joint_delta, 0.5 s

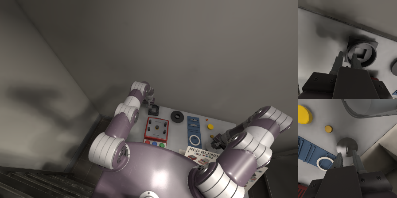R joints 35 79 -8 107 56 0 -52, 360 -398 82, 2 -1 -100, -63 -78 -1, 32. L joints -2 95 -13 65 0 33 8, 559 174 70, 0 0 -100, 12 -99 0, 28. Torso joints 906. Base. Camera 14 19 972, 57 16 -81, 28 -96 0

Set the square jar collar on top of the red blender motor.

R500507486506496500504500 L497551502439496505506500 B500500500
